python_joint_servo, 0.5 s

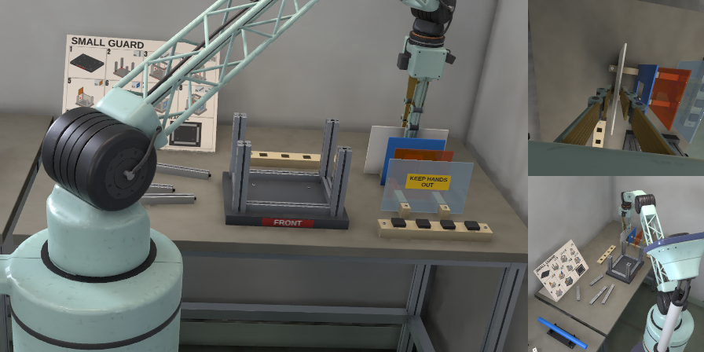R joints 47 58 59 0 64 43, 717 -743 138, -1 0 -100, -100 0 1, 24. Torso joints 161. Base. Camera -1125 -116 888, 89 -12 -44, -9 -99 9
arm.servo_j([0.824, 1.009, 1.026, -0.003, 1.115, 0.752])
arm.gripper.move(0.024)
torso.move(0.161)
base.move(0.000, 0.000, 0.000)

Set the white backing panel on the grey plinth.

arm.servo_j([0.824, 1.019, 1.043, -0.002, 1.082, 0.751])
